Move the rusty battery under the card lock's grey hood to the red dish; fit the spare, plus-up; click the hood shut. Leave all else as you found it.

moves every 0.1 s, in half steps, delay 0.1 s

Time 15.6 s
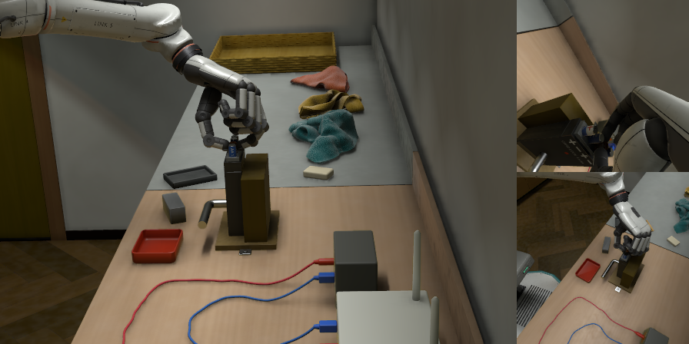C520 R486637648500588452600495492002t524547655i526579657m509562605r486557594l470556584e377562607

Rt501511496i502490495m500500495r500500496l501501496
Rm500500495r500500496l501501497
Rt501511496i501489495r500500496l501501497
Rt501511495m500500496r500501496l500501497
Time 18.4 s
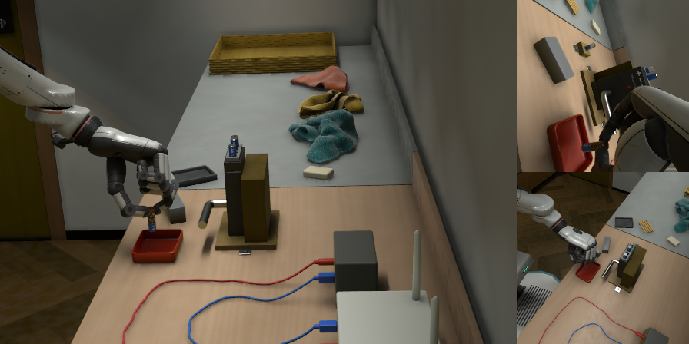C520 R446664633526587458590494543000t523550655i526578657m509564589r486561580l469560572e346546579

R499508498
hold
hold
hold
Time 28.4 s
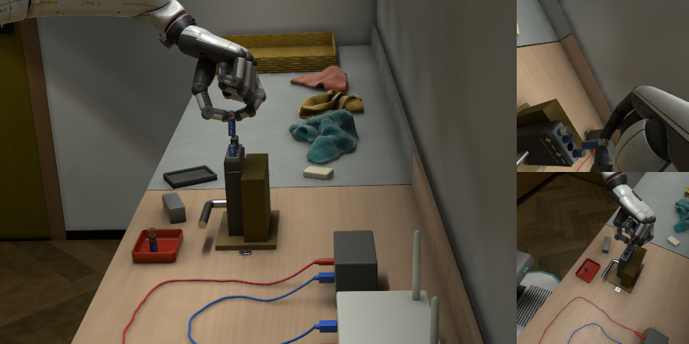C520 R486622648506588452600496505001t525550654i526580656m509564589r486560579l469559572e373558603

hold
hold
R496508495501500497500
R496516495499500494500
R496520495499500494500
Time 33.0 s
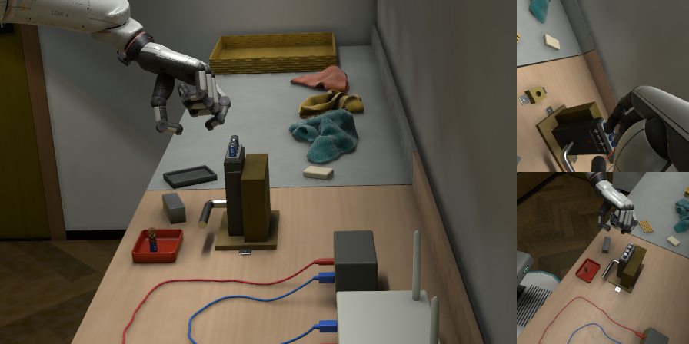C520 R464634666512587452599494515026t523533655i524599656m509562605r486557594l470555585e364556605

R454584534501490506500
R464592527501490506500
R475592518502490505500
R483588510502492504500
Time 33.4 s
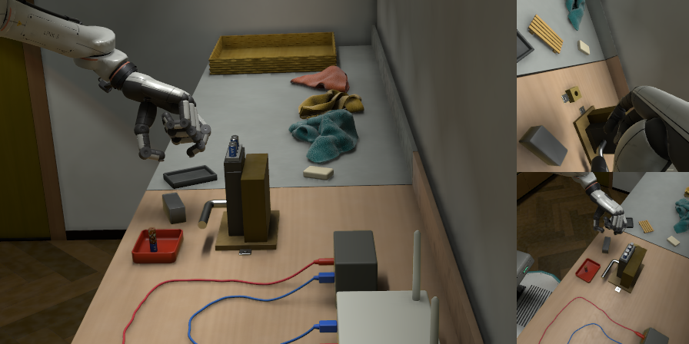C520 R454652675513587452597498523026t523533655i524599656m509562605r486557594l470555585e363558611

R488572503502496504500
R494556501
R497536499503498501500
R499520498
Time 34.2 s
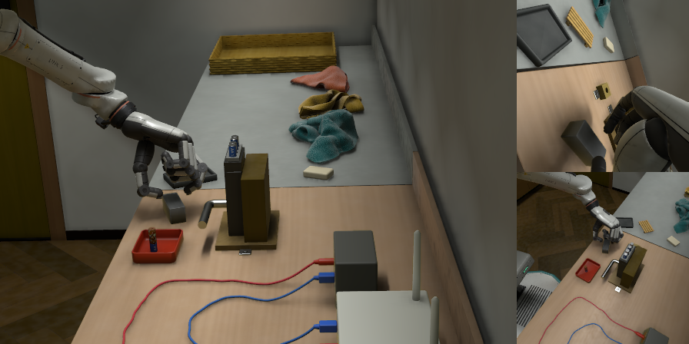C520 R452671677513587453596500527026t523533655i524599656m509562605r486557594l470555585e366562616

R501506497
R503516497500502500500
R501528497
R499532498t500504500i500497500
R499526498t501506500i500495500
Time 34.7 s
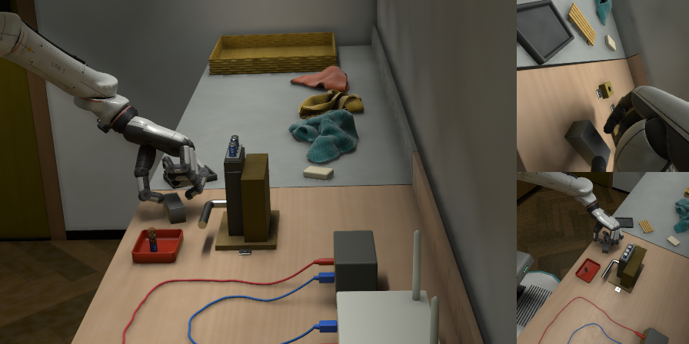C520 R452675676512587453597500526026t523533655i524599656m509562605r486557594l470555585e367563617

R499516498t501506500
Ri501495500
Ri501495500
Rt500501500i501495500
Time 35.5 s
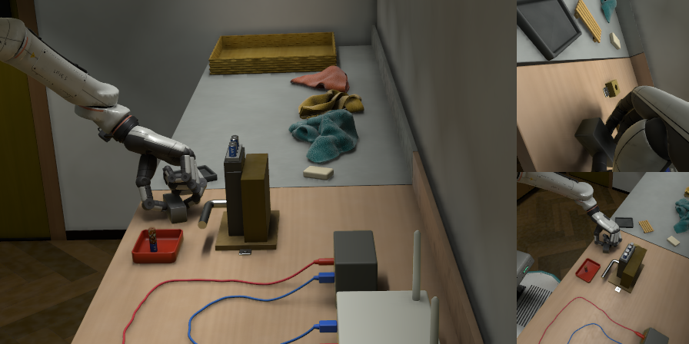C520 R452679676512587453597500526015t524540654i525591656m509562604r486557593l470555584e368564619

R499488498t502522491i503479490m500500495r500500496l501501496
R499476498i504479490m500500496r500500496l501501496
R500454496500502500500m500500496r500500496
R501432493500504500500m500500496r500501496l500501497
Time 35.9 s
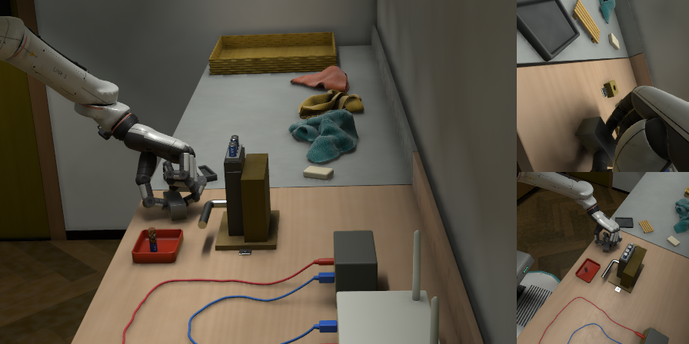C520 R452676676512587453597500526014t525541654i525591656m509562597r486557587l471557578e367563617

R508414488500510500500m500500496r499501496l500501497
R513406481500514500500i502478489m500500496r499501496l500501497
R519404474500514500500m500501496r499501497l500501497
R525404469500514500500
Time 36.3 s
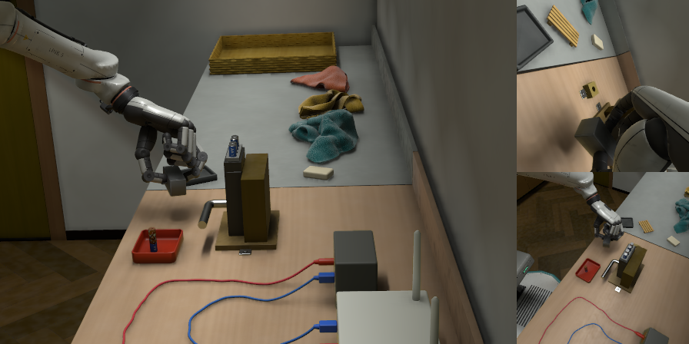C520 R454661674510588453598500520013t524542654i526591656m509562593r486558583l470558575e365560613

R534410465498516501500m500502498r500502498l500501498
R542414461498516501500
R550420460498514501500
R557424456500514500500m500500499r499502499
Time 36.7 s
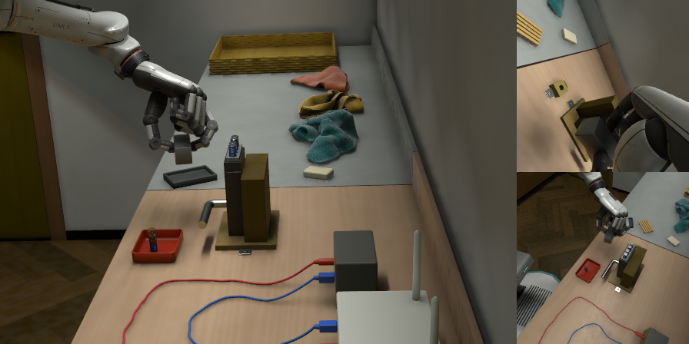C520 R460641667504588452600501509014t524541654i525591656m509564590r486560580l469559572e365558608

R562434454500514500500
R567442454498514501500
R568454456497514499500
R568466460499512498500
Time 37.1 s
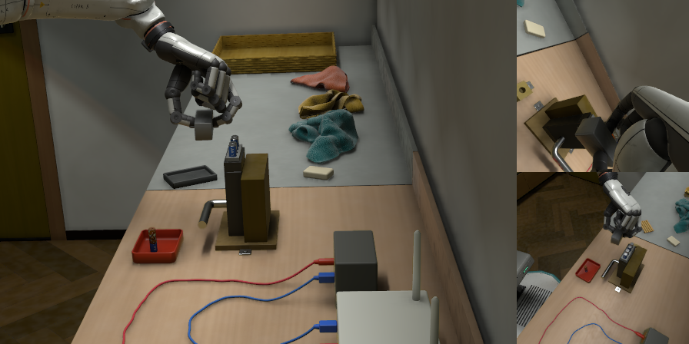C520 R473627658498588453600502499014t524541654i525591656m509564589r485561579l469559572e371560607

R556486468499508498500
R541504475499504498500
R522516486
R508518494499500498500
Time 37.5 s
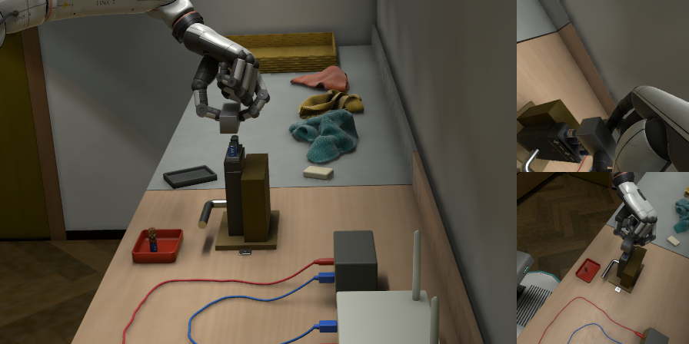C520 R486624651495588453600502492014t524541654i525591656m509564589r485561579l469559572e379564609

R501518497
R498514496
R497506497
hold
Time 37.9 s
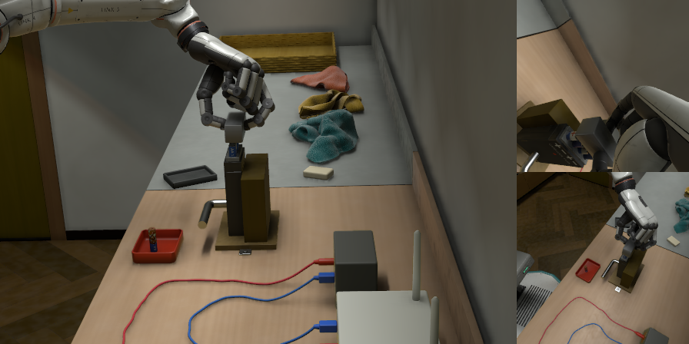C520 R487628650495588452600501492014t524541654i525591656m509564589r485561579l469559572e380564609

R497498499
hold
hold
R494498496501500497500
R489502496500500496500
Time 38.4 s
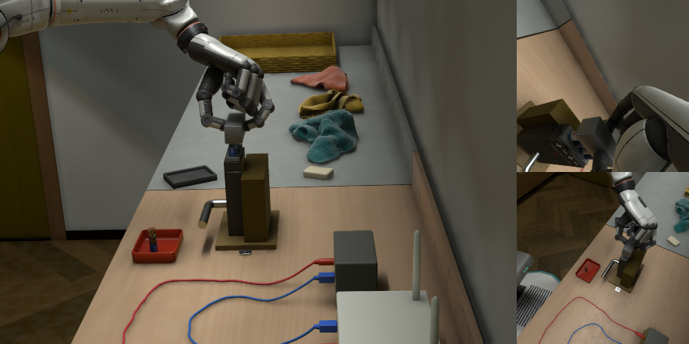C520 R487628650495588452600501492014t524541654i525591656m509564589r485561579l469559572e380564609

R489508496
R495514498
R499518498
R497522499
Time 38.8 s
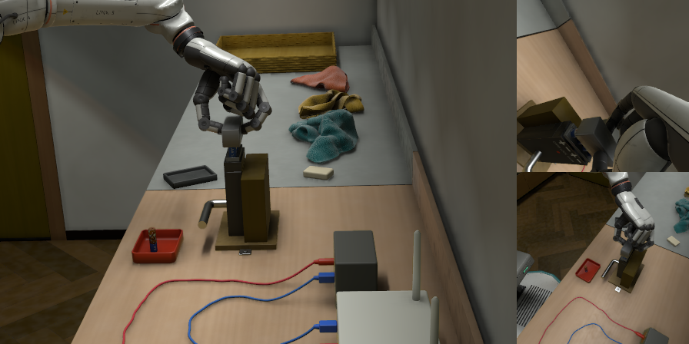C520 R486630650497588452600499492014t524541654i525591656m509564589r485561579l469559572e378563608

R497520497
R497518497502498499500
R498514496
R499512498
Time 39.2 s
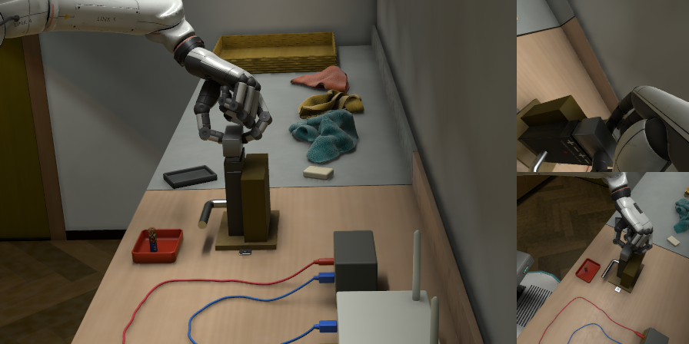C520 R485635650497588452600499492014t524541654i525591656m509564589r485561579l469559572e378563608

R499506498
hold
hold
hold
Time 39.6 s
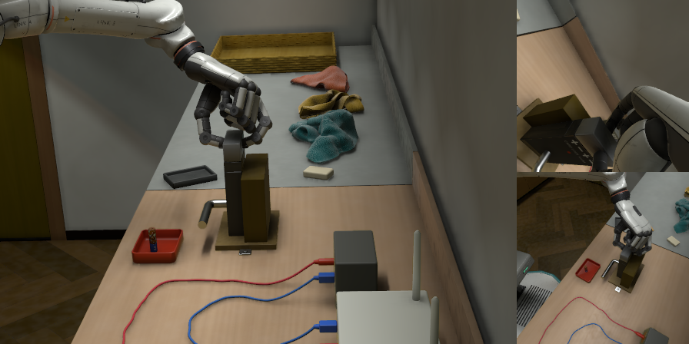C520 R486637650497588452600499493014t524541654i525591656m509564589r485561579l469559572e378563608

R499504498
R499512498
R497520499
R497526499
R497532499
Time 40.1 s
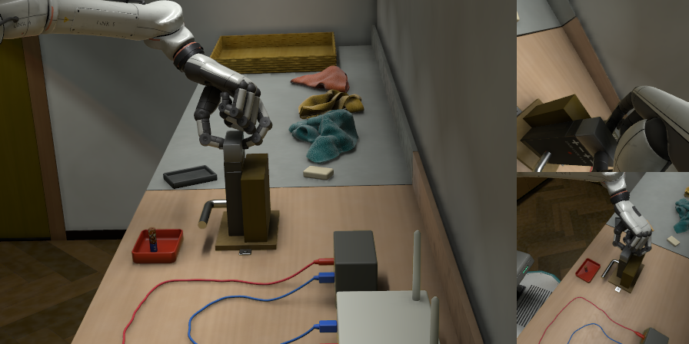C520 R486637650498588453600498492015t523541653i525591656m509564589r485561579l469559572e378563609

R497536497
R498534496
hold
hold
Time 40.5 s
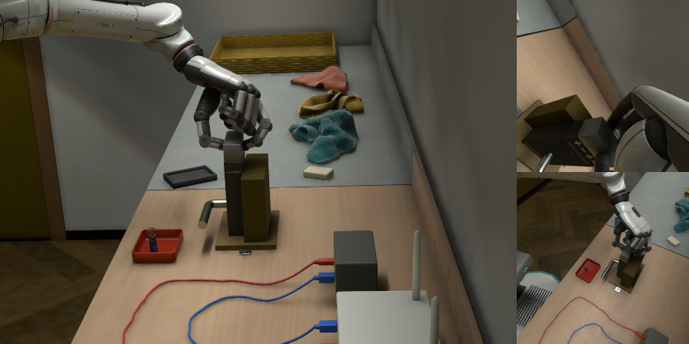C520 R486638650499588453600497492015t521541652i525591656m509564589r485561579l469559572e378563609

hold
R498518496
R497506497
R498498495
R498492495
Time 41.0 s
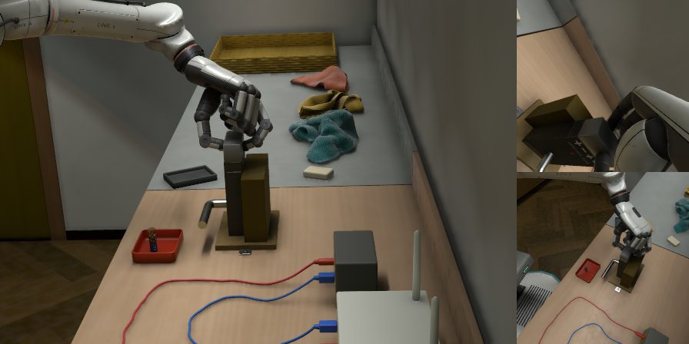C520 R486638650498588453600498492015t521541653i525591656m509564589r485561579l469559572e378564609

R496490495
hold
R497492497
hold
Rt502516494i503483492
Rt501506498i501494498
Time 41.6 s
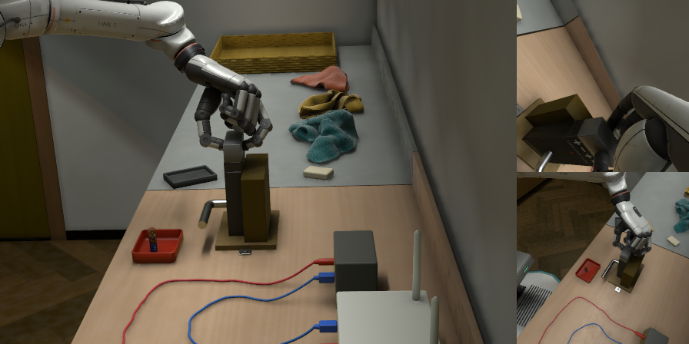C520 R486638650497588452600499493014t523541654i525591656m509564589r485561579l469559572e378563609

Rt500499500i500501500
Rt500498500
R498494496t500498500i500501500
Rt500497500i500501500
Rt499494500i499506499m500499503r500499502l500499502
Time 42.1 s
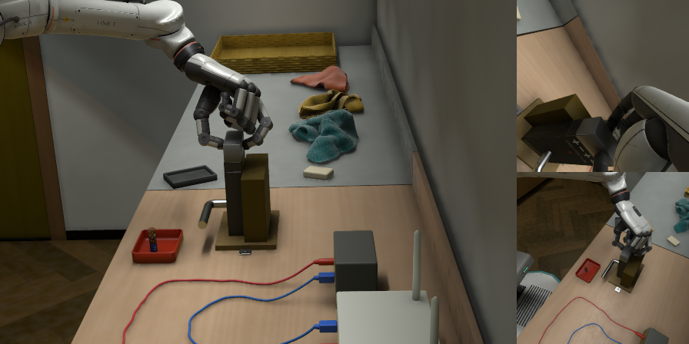C520 R486637650497588452600499493018t523539654i524593657m509564589r485561579l469559572e378563609

Rt500494500i499508499m500499508
Ri499506499m500497510r500497508l501497507
Ri500502500m500498510r500498505l501498505
R499496498t501498501i500501501m500500508r501496506l501498508
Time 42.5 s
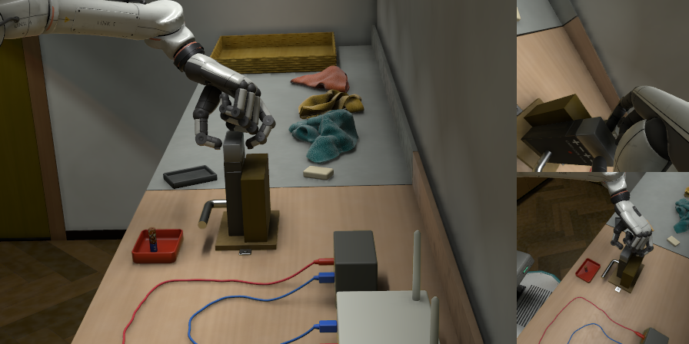C520 R486637650497588452600499493026t523533654i523601656m509561598r485558585l469557577e378563609

R499486498t496494511i498506511m500501506r501497505
R497472497t497495510l501499505
R492450497t498495508r500500503
R487432500t499498503i500501502
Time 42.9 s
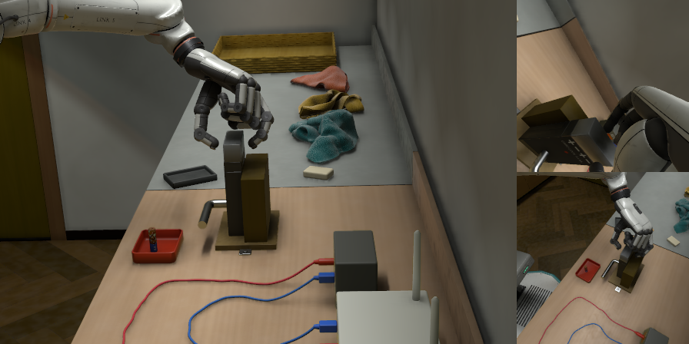C520 R485632650497588453600499493036t520527664i521607667m509562605r486555591l470555584e377563608

R467426500t498500500r499501502
R448434502t498501500
R444448502t502499500r500501502
R450462501r500501501
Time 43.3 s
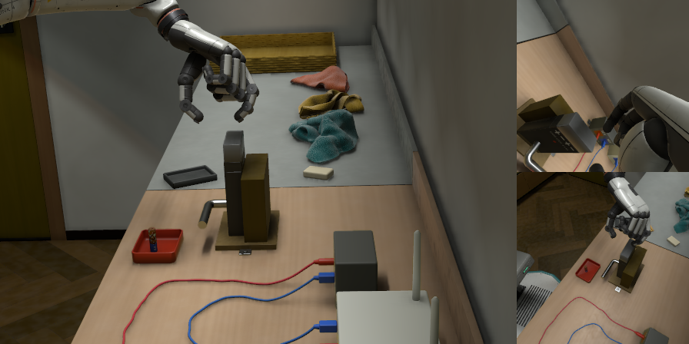C520 R478619651498588453600498493036t518527665i522607667m509562605r486556593l470555584e373559606

R462476500498502501500
R475486498
hold
hold
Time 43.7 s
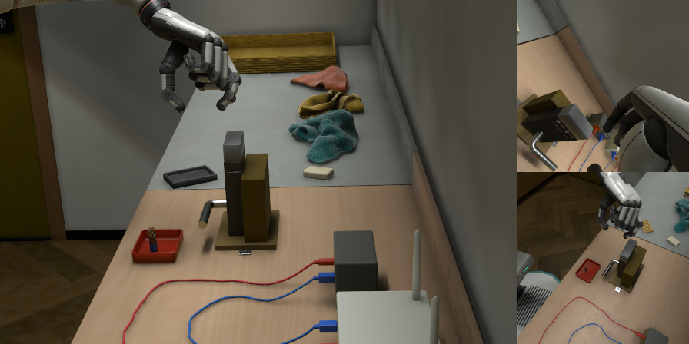C520 R471615651498588453600498492037t521526665i522607667m509562605r486557594l470555584e368556603

hold
hold
hold
hold
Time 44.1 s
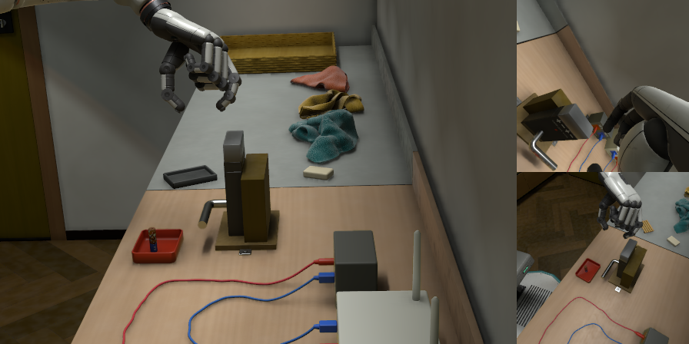C520 R471615651497588452600499492037t521526665i522607667m509562605r486557594l470555584e368557604

hold
hold
hold
hold
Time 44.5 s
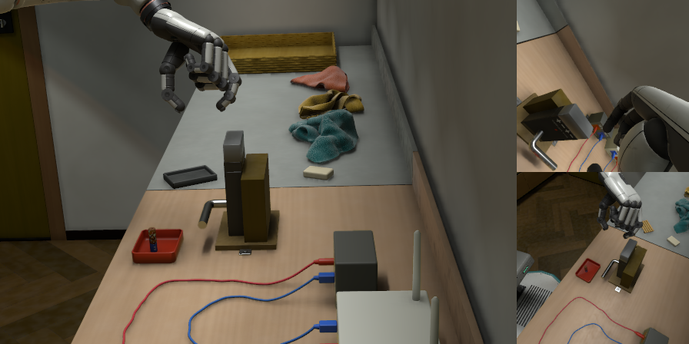C520 R471615651497588452600499492037t521526665i522607667m509562605r486557594l470555584e368557604

hold
hold
hold
hold
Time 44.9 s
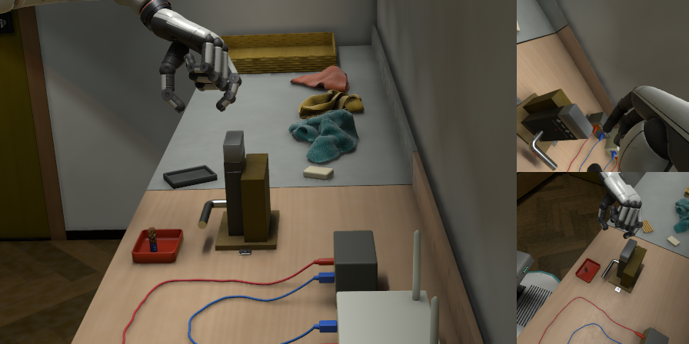C520 R471615651497588452600499492037t521526665i522607667m509562605r486557594l470555584e368557604

done
